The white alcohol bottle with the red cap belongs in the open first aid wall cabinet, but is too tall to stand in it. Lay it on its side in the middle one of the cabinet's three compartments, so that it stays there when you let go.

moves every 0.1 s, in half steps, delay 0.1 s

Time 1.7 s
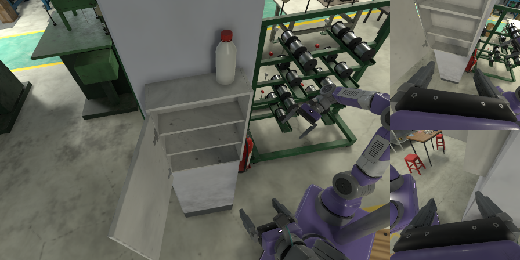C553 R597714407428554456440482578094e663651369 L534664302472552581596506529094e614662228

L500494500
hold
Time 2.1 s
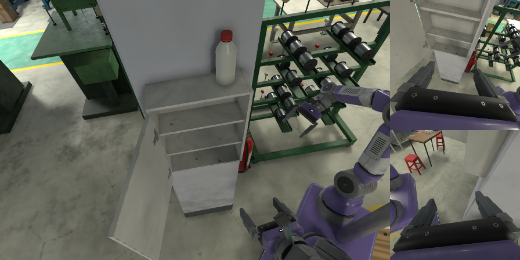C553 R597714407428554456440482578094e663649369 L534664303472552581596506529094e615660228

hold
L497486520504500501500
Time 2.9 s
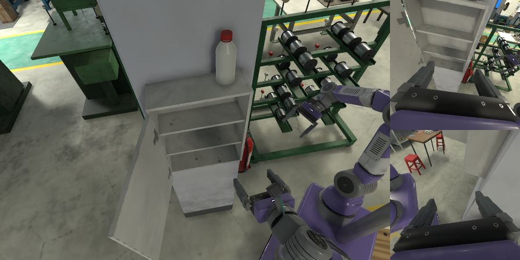C553 R597713407428554457440482578094e663649369 L530648324474537589596504526094e603654234

L486436583528506504500
L486436583528506504500
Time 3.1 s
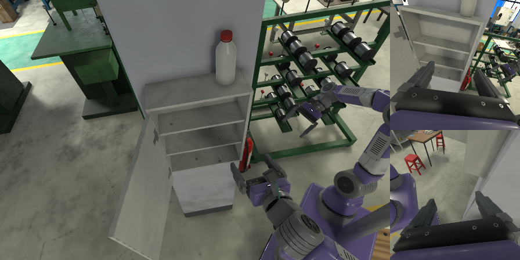C553 R597713407428554457440482578094e663649369 L528641334476528593597503524094e597653237

L486436583528504502500
L488436583528504502500
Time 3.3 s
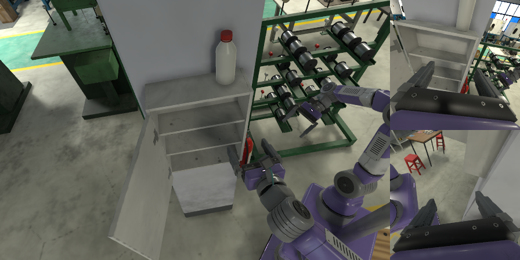C553 R597713407428554457440482578094e663649369 L526634343477518596597502523094e592651240

L488436583528506504500
L487436581528506504500
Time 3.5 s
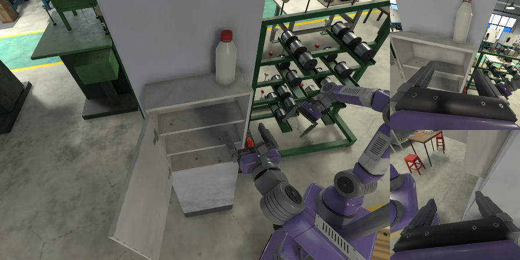C553 R597713407428554457440482578094e663649369 L525627352480508598598501521094e586649245

L486438583526504504500
L486442585524504503500
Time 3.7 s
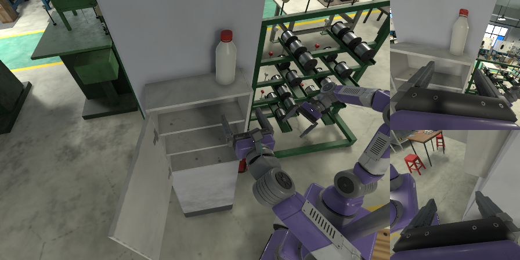C553 R597713407428554457440482578094e663649369 L523620361481498598598500519094e580648251

L488446585522504503500
L488452583520504503500
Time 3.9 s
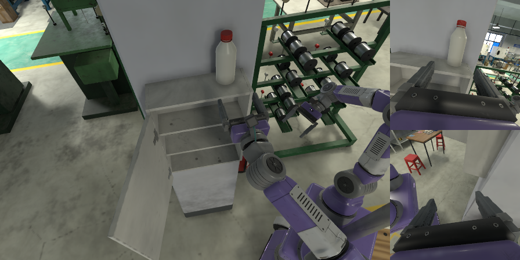C553 R597713407428554457440482578094e663649369 L521614371483490598599500517094e575648259

L487460579516502502500
L489474565510500501500
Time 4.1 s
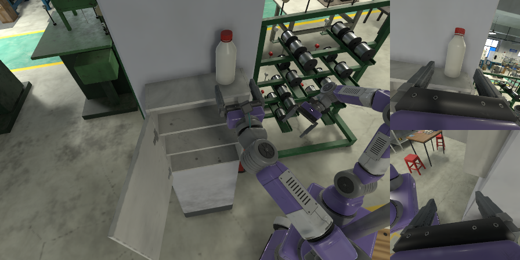C553 R597713407428554457440482578094e663649369 L520610380484485598599499516094e570648267

L494488546
L499494522502500502500
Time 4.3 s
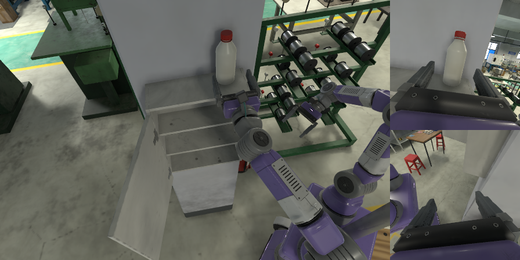C553 R597714407428554457440482578094e663649369 L519608386484483597599499516094e568649272

hold
hold
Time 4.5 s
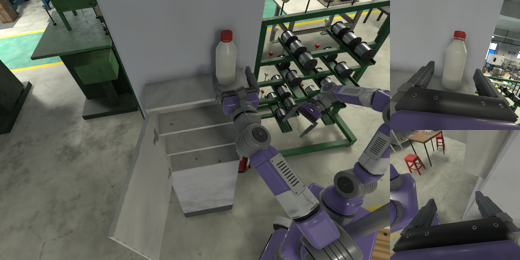C553 R597713407428554456440482578094e663649369 L519608386484483597599500516094e568649273

hold
L497502522
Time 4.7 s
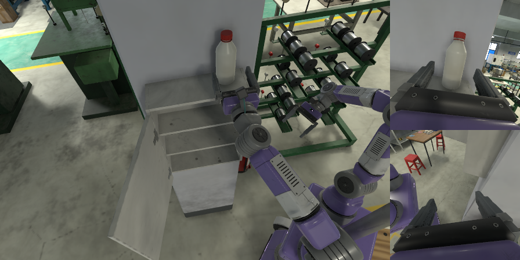C553 R597713407428554457440482578094e663649369 L519608386484483597599500516094e568649273

L494504546
L491504563
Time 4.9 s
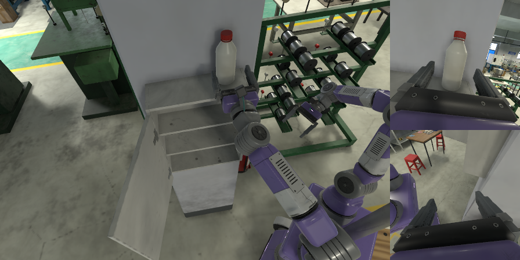C553 R597713407428554457440482578094e663649369 L518608391484483597599500516094e566649277

L491502567
L492502555
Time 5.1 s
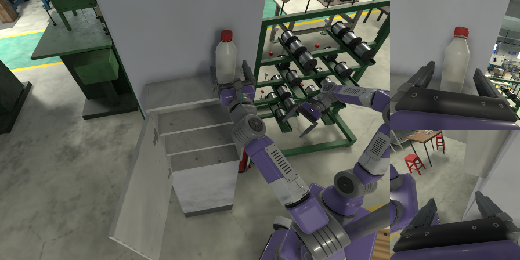C553 R597713407428554456440482578094e663649369 L517609398484483597599500516094e564651285

L497500538
L498498518
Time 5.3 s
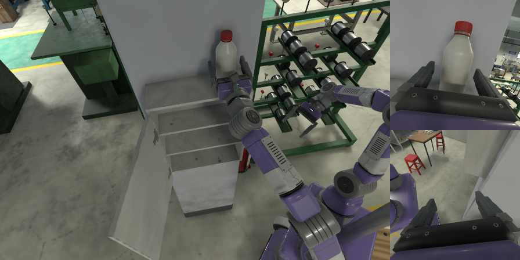C553 R597713407428554456440482578094e663649369 L516609403485483597599500516094e563652290

hold
hold
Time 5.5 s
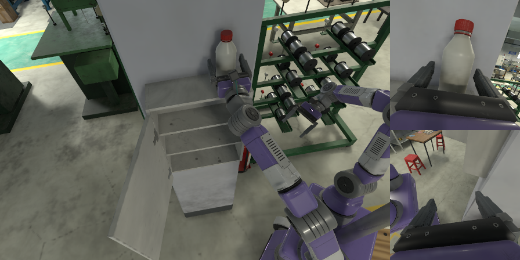C553 R597713407428554457440482578094e663649369 L516609404484483597599500516094e563653291

L500500500500500498500
hold
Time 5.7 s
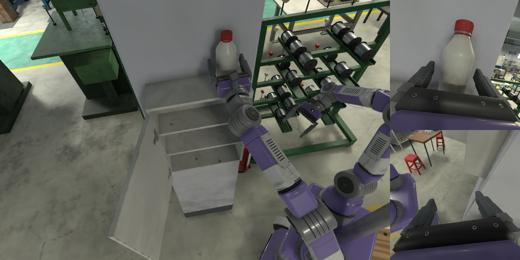C553 R597713407428554457440482578094e663649369 L516609404484483597599500516094e563653291

L500500500500500500460
L500500500500500500460
L500500500500500500460
hold
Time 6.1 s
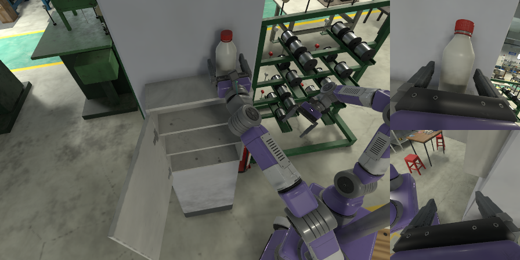C553 R597713407428554456440482578094e663649369 L516609404484483597599499516094e563653291

hold
L500500500500500500460
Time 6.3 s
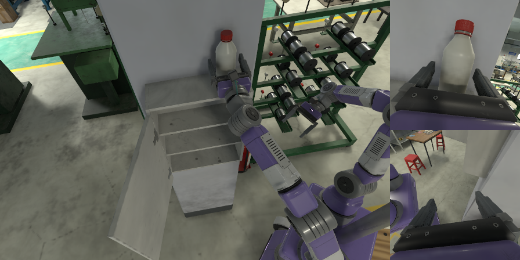C553 R597713407428554456440482578094e663649369 L516609404484483597599500516077e563653291

L500500500500500500460
L500500500500500500490
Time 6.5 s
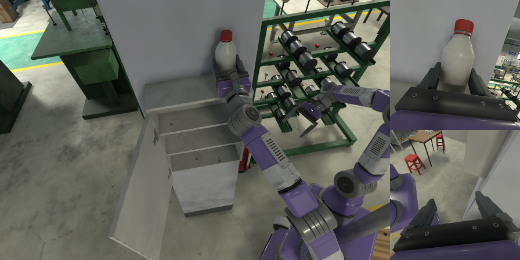C553 R597713407428554456440482578094e663649369 L516609404484483597599500516063e563653291

L500494500500500500490
L498484500500500500490
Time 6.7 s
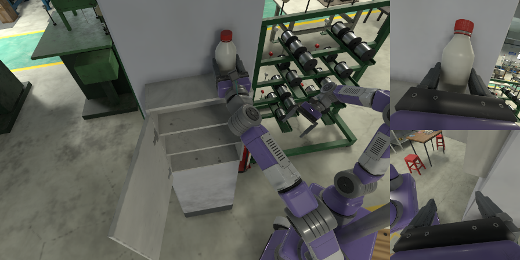C553 R597713407428554456440482578094e663649369 L516609404484483597599500516063e563653292

L500472498
L502468498
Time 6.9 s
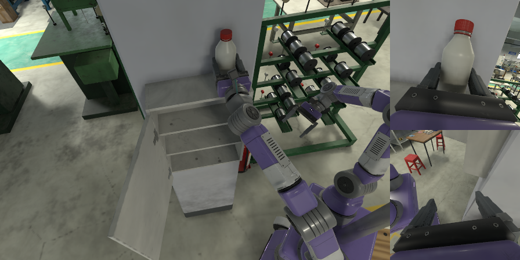C553 R597713407428554456440482578094e663649369 L516607404484483597599500516063e563653294

L500474500
L500486500
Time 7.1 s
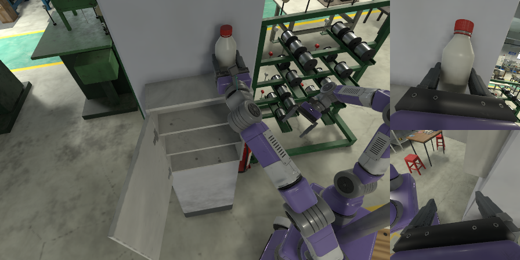C553 R597713407428554456440482578094e663649369 L516603404484483597599500516063e563654297

hold
hold
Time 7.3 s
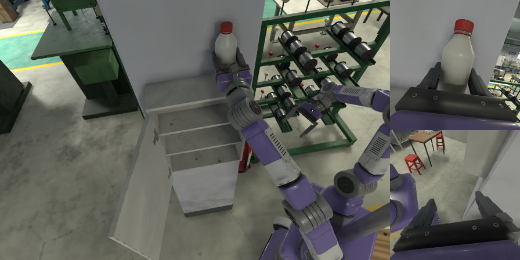C553 R597713407428554456440482578094e663649369 L516603404484483597599500516063e563654297

hold
hold
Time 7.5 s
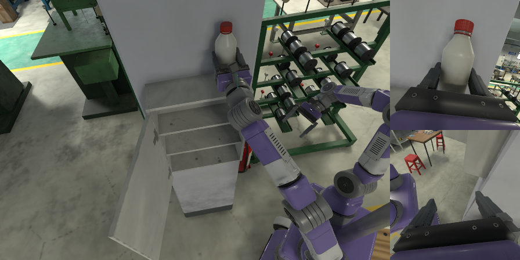C553 R597713407428554456440482578094e663649369 L516603404484483597599500516063e563654297

hold
L504498474
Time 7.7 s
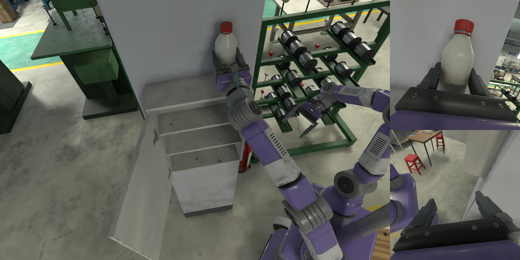C553 R597713407428554456440482578094e663649369 L516603404484483597599500516063e563654297

L507498447500500502500
L514498417499502508500
